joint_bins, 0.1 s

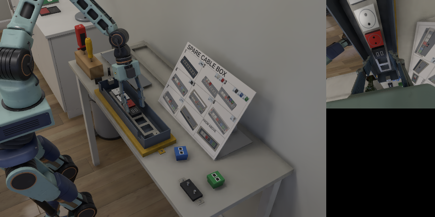R joints -52 53 -60 123 46 34 52, 428 -77 79, 0 -34 -94, 100 2 0, 58. Torso joints 385. Base. Camera -25 -1100 974, 39 67 -64, 87 -50 0

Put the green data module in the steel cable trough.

132 125 125 127 125 129 125 107 128 128 128 128
